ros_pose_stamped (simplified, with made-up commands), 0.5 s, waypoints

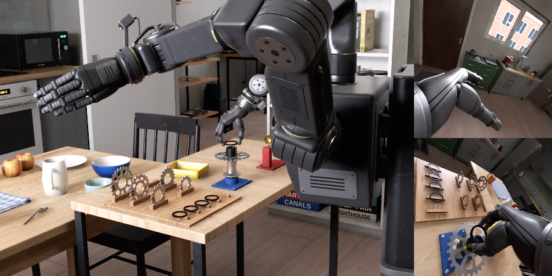R 477 -435 139, 3 -7 -100, 87 50 -1, 38, tips 13 13 104, 20 64 105, 5 64 105, -9 36 47, -18 35 43. L 450 405 424, 89 4 -45, 4 -100 0, 81, tips 13 10 103, 18 -89 104, 3 -89 105, -11 -90 102, -24 -88 86. Base. Camera -186 1182 567, 41 -88 -23, -91 -41 -3
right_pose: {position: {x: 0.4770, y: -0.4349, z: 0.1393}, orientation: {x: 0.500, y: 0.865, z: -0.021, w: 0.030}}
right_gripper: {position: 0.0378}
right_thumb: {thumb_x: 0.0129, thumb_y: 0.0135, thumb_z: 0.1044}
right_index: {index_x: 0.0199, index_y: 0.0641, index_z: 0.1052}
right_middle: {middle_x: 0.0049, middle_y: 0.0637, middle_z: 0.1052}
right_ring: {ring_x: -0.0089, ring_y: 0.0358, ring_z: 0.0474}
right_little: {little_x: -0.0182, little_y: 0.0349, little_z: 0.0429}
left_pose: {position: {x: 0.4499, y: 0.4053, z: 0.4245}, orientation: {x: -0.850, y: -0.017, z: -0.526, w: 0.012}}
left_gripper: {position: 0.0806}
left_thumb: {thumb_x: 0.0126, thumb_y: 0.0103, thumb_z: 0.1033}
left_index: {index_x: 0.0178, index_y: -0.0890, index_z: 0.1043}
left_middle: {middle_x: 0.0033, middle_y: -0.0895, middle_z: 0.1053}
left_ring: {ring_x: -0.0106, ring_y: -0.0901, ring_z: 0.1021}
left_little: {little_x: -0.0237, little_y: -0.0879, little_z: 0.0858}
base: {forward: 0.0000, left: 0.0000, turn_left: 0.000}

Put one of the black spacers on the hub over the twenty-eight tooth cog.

right_pose: {position: {x: 0.4793, y: -0.4508, z: 0.1328}, orientation: {x: 0.500, y: 0.865, z: -0.027, w: 0.035}}
right_gripper: {position: 0.0228}
right_thumb: {thumb_x: 0.0129, thumb_y: 0.0255, thumb_z: 0.1024}
right_index: {index_x: 0.0189, index_y: 0.0582, index_z: 0.1043}
right_middle: {middle_x: 0.0049, middle_y: 0.0597, middle_z: 0.1042}
right_ring: {ring_x: -0.0091, ring_y: 0.0360, ring_z: 0.0473}
right_little: {little_x: -0.0185, little_y: 0.0350, little_z: 0.0425}
left_pose: {position: {x: 0.4498, y: 0.4053, z: 0.4245}, orientation: {x: -0.850, y: -0.018, z: -0.527, w: 0.012}}
base: {forward: -0.0001, left: -0.0001, turn_left: 0.000}
